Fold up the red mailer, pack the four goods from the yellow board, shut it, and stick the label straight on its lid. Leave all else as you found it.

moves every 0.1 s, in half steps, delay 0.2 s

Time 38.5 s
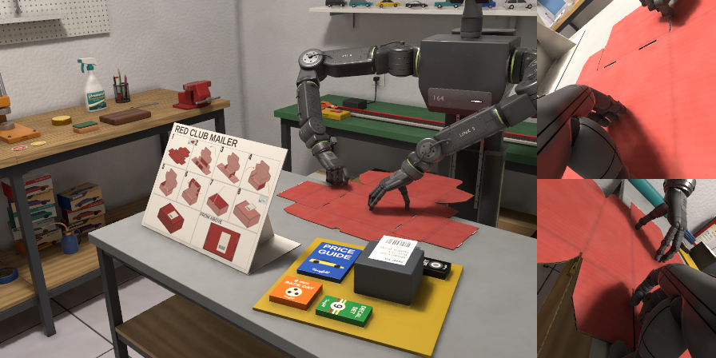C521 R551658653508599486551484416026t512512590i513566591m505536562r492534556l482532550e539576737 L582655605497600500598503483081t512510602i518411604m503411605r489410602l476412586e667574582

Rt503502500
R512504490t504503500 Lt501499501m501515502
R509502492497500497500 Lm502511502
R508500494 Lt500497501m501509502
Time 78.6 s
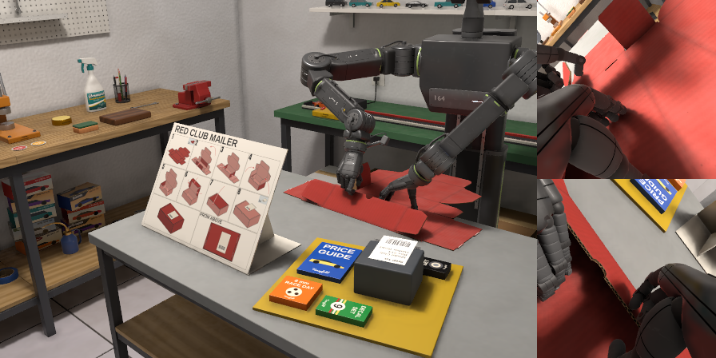C521 R559648616509598516452519414022t513513591i515558586m505537562r492534556l482532550e536572693 L589655603496600503575505435081t512512602i518411604m503411605r490410602l476412586e659562587

Ri497514507
Ri497514507 Lt501503499
Ri497515506
Ri497516506 Lm500495502
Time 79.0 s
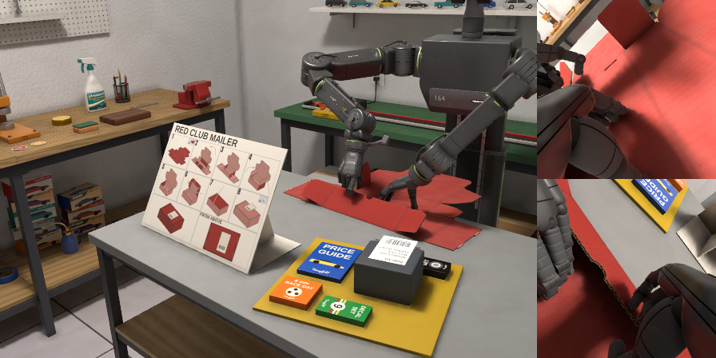C521 R560647616509598516453519414023t513513591i514561590m505537562r492534556l482532550e536572693 L589655603496600502575505435081t511512602i518411604m502411605r490410602l476412586e659562587

hold
Ri497517505 Lt502503499m500495501
Ri497517505 Lt502502499
Ri497518505
Ri497518505
Ri497519505
Ri497519504 Lm500496501
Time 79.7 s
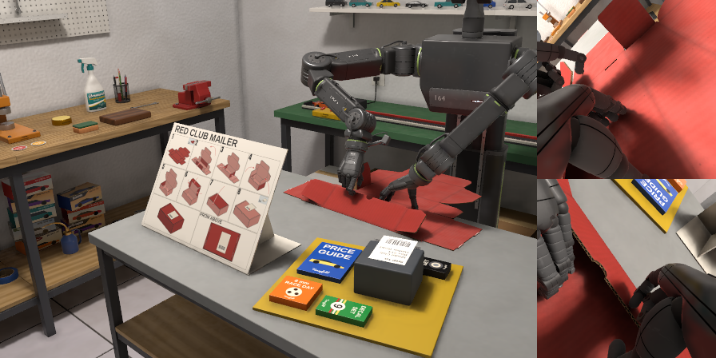C521 R560647616509598516453518414024t513513591i514562590m505537562r492534556l482532550e536572693 L589655603495600502576505435081t512512602i518411604m503410605r490410602l476412586e659562587

Ri497520504
Lt502502499m501496501
Ri497520504
Ri497520504
Lt502502499
Ri497521504
hold
Lm501496501
Ri499503501
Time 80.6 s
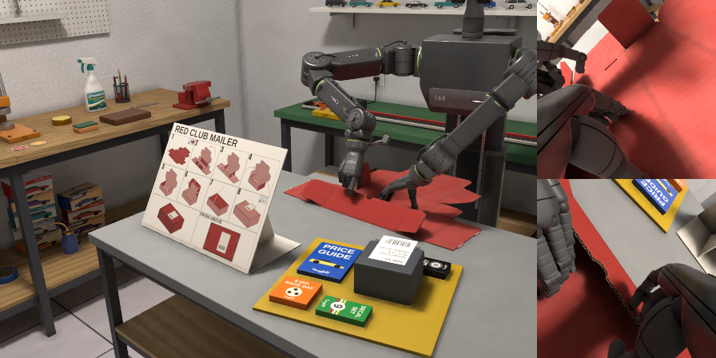C521 R560648616509598516453518414029t513513591i512572592m505537562r492534556l482532550e536572693 L589655603495600502576505435081t513513601i518411604m503410605r490410602l476412586e659562587

Ri501494501
Ri501490501m500500501
R498504501i502486501m500499501 Lm498497501
R492492496502502499500i502482500 Lt500501500
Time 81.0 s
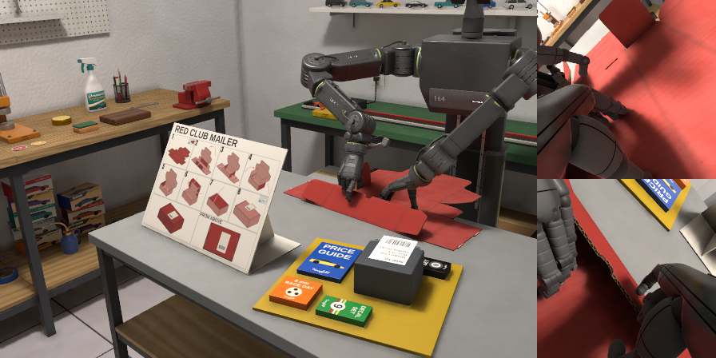C521 R560649616509598517453520414036t513513591i511585593m505537562r492534556l482532550e536573692 L589656602496600503576505435081t514513601i518411604m505410605r490410602l476412586e659562587

R485474489i503479499 Lt499501500
R471462474502506499500i503480498 Lm498497502
R459460459500506500500i502485497e503478479 Lm498497502
R450466448497508503500e507480476 Lm498497502
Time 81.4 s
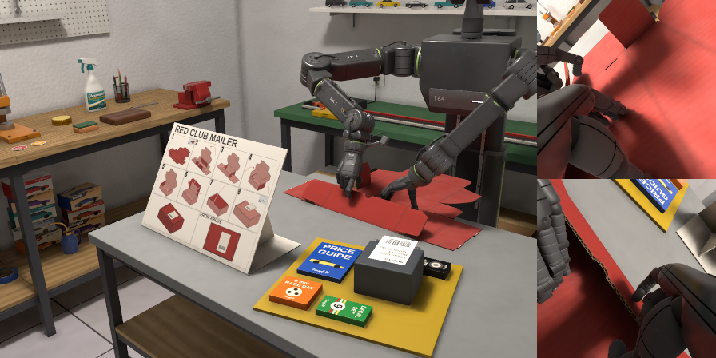C521 R558647615510598518452520414027t513513591i513570592m505536563r492534556l482532550e536572692 L589656603496600503575505435081t514513601i518411604m504410605r490410602l476412586e659562587

R448472447491508505500i501495498e507488476 Lt499500500
R454462457488506507500i500498499e504486486
R466444468485504510500i500501500 Lm498497502
R479448481488502507500i499504501
